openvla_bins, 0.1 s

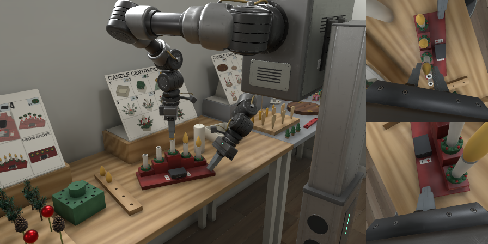R 111 182 1253, -57 82 9, -33 -33 88, 0. L -43 43 1222, 1 93 36, -4 36 -93, 30. Base. Camera 1432, -2 -93 -36

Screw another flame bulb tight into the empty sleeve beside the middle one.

128 128 128 128 128 128 0 128 118 124 128 128 128 68 128 128 128
